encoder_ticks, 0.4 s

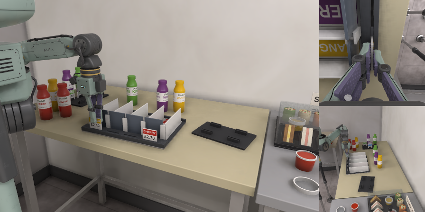R joints -64 100 63 142 -118 -97 5, 486 -50 908, 0 -2 -100, -100 -4 0, 3. Torso joints 592. Base. Camera -127 -595 1241, 85 41 -34, 44 -90 1
1324,3185,2767,3663,708,944,2103,3,592,0,0,2048

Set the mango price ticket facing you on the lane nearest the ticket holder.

1324,3181,2776,3667,717,948,2102,0,592,0,0,2048
